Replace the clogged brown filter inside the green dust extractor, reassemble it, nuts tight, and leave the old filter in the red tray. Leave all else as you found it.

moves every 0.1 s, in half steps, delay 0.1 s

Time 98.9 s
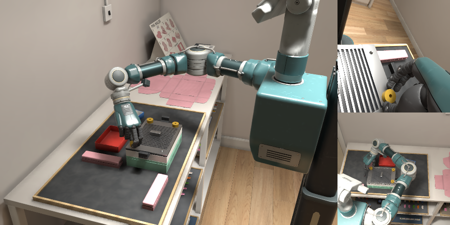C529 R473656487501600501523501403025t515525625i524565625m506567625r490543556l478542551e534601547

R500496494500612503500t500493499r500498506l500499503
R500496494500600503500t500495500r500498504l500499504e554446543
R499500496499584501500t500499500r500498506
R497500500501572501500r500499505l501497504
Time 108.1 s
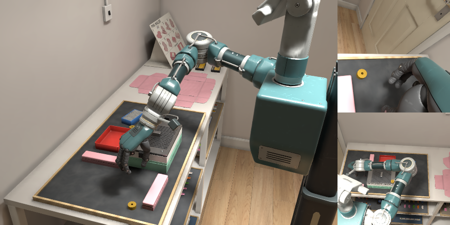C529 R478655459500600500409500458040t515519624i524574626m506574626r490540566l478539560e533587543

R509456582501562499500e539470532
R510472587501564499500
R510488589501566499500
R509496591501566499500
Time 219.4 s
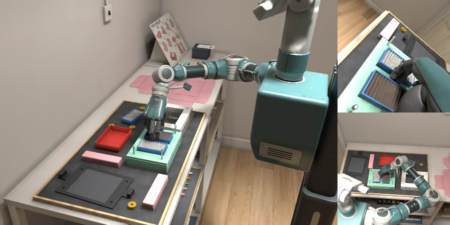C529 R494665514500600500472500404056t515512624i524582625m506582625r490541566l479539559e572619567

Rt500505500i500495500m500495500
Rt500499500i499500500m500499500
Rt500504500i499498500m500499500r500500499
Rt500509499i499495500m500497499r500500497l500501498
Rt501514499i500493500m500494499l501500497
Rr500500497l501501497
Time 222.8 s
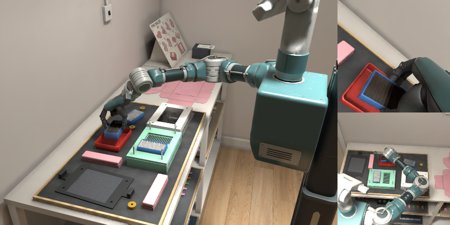C529 R450664524499600500403499524049t515515624i524579625m507579625r490543556l478542551e549617556

R494508500501508499500
hold
hold
hold
R500506497
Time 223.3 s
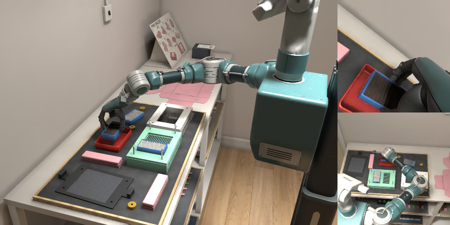C529 R449665525500600500404500528049t515515624i524579625m507579625r490543556l478542551e547617555

R500514497
R501522499
R501526499
R501526499
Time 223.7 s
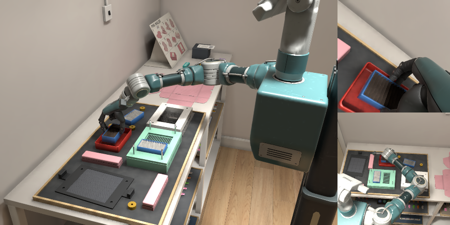C529 R449669525500600500404500527049t515515624i524579625m507579625r490543556l478542551e548619555

R500524497
R502518496
R502512496
hold
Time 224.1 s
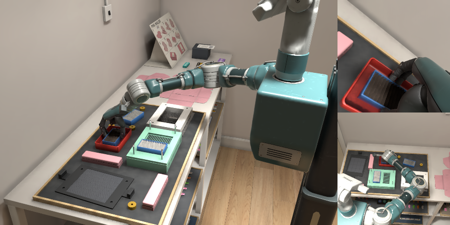C529 R449674525500600500404500527049t515515624i524579625m507579625r490543556l478542551e548621554

R501500499
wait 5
R501500499
hold
hold
Rt501510499i499495500m499495499
Rt500503500i500498500m500498500
Rt500499500i500501500m500501500
Rt500499500i500501500
Rt500498500i500502500m500502500
R501500499t500498500i500502500m500503500
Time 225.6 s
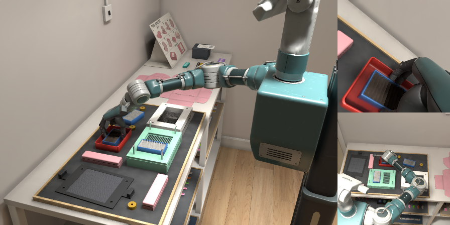C529 R449674525500600500404500527055t515512624i524582625m507581625r490543556l478542551e548622554

Rt500498500i500503500m500503500
Ri500502500m500503500
R500498497i500501500m500503500
R500488497m500503500
R500476497t500497500i500502500m500505500
R501466501m500502500r500499502l500500503
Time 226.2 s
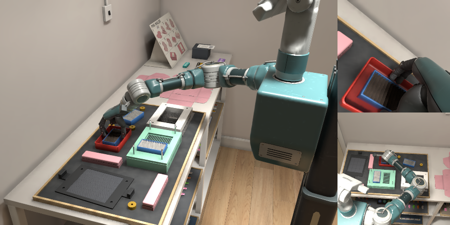C529 R449673525500600500404500527058t515511624i524583625m507584625r490543556l478542551e548621554

R505464509500502500500t500498500r500498506l501498505
R513468532500506500500m500499500r500498504l501497506
R522476559500510500500r500498506l500499503e529480525
R530486584500516500500r500499505l500500502
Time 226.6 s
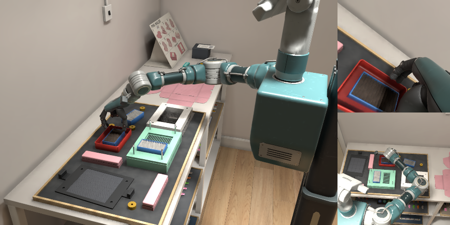C529 R452666532500600500405500531062t515508624i524585625m507585625r490541561l478540556e552617558

R535496601500520500500l500500502
R538502607500520500500
R537504606500518500500r500500501
R533504593500516500500l501500501e540490520
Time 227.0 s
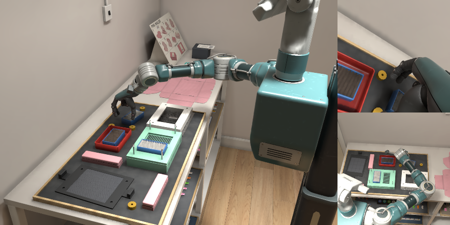C529 R459666556500600500411500545062t515508624i524585625m507585625r490540565l478540558e563616564

R528506576500514500500
R518512551500510500500
R512516530501508499500l500499501
R505510514
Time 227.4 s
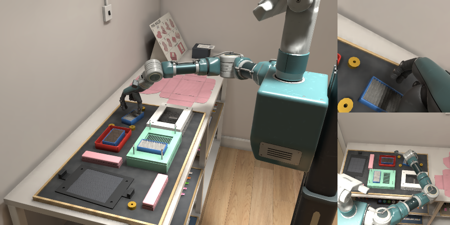C529 R464668569500600500415500552062t515508624i524585625m507585625r490540566l479540559e567615566

hold
hold
R502498496
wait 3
R502498496
hold
hold
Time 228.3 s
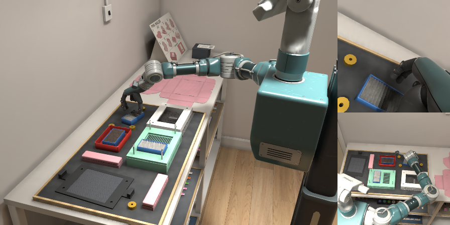C529 R464669569500600500415500553062t515508624i524585625m507585625r490540566l479539560e567616566

hold
R500506500500496500500
R500514500501494501500
R499520499501494501500
R500520497
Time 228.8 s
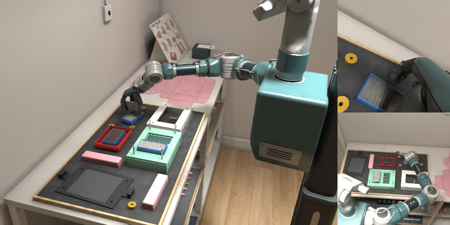C529 R464671569500600500413500550062t515508624i524585625m507585625r490540566l479539560e568617566

R500518497
R501514499
R503508497
hold
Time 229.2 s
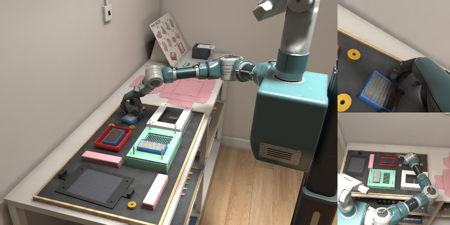C529 R463675569500600500413500549062t515508624i524585625m507585625r490540566l479539560e568618566

R500498497
Rt500503500i500497500m500497500
Rt500505500i500495500m500495500
Rt500505500i500495500
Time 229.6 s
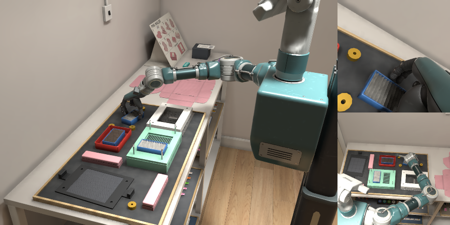C529 R463675569500600500413500549059t515510624i524584625m507584625r490540566l479539560e568618566

Rt500505500i500495500m500495500
Rt500504500i500495500m500495500
Rt500499500i499500500
Rt500504500i499499500m500499500l500500499
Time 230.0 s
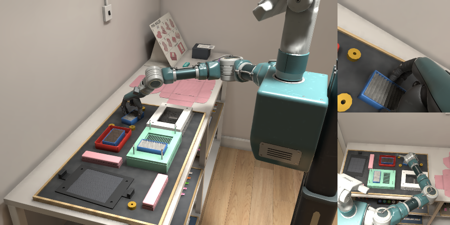C529 R463675569500600500413500549052t515512624i524579625m507578625r490540566l479539560e568618566

Rt500510499i499497499m499498499r500501498l501501498
Rt501515498i500494499m499496499r500500497l501500497
R501492499r500500497l501501497
R503484497t501513499i500492500m500493499r500500497
R502474496r500500497l501500498
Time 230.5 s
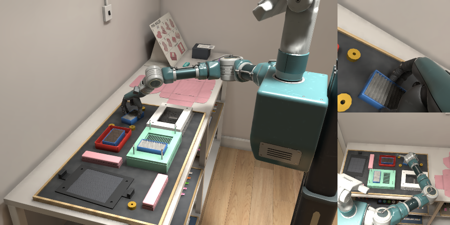C529 R464674569500600500413500549049t515515624i524579625m506579625r490540562l479540556e568618566

R500470497r500500497l500500498
R501478499t501514498r500500497l500500498
hold
Ri499493499r500501497l500501498
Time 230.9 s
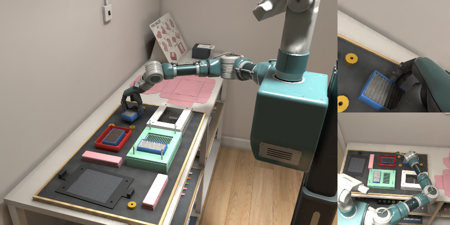C529 R464670570500600500413500549049t515514624i524578626m506578625r490540559l479540554e568616566

hold
R500496494
R503484489500494500500r499501499l500501498
R509472480500484500500
R519462468499472499500
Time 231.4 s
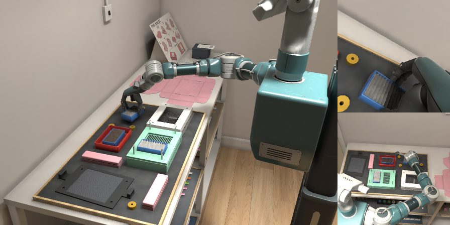C529 R464668569500600500412500548049t515514624i524578626m506578625r490541557l478541552e568616566

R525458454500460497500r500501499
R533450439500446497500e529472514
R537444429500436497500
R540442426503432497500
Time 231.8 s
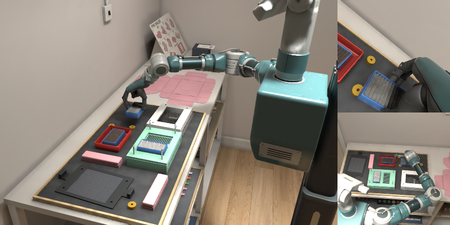C529 R470658558501600501401501514049t515514624i524578626m506578625r490542556l478542551e575610570

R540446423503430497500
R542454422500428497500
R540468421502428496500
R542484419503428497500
